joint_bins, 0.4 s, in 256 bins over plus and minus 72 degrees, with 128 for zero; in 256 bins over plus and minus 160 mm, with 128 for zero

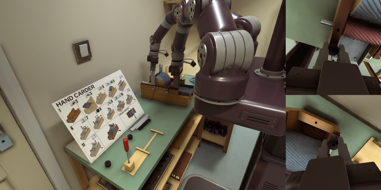R joints 17 67 6 60 8 42 -63, 592 -327 154, 10 7 -99, 64 -77 1, 24. L joints -54 51 30 58 -1 41 65, 352 -211 148, 1 0 -100, 18 -98 0, 25. Torso joints 820. Base. Camera -3 625 581, 52 -70 -48, -83 -56 -7

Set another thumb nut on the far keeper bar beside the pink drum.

127 129 128 128 126 125 146 1 128 130 127 127 128 128 111 0 128 128 128 128
